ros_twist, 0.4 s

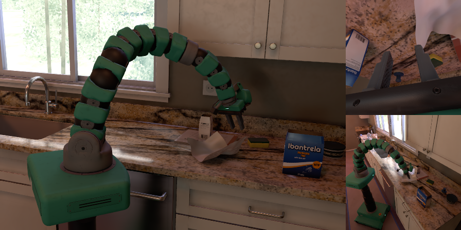R 672 36 176, 43 3 -90, -35 93 -13, 36. Camera -260 -1191 619, 44 86 -26, 89 -45 3

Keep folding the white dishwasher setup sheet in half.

twist: {linear: {x: -0.058, y: 0.195, z: -0.016}, angular: {x: 0.10, y: 0.44, z: -0.28}}
gripper: {position: 0.036}
